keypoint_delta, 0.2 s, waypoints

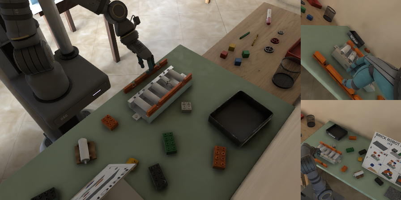R -45 605 606, 0 100 0, 72 0 -69, 21, tips 13 23 104, 18 56 105, 3 57 106. Base. Camera 658, -4 80 60, 100 5 0

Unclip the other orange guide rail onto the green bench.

R515462476496501504503501497t500500500i500500500m500500500 B500500500
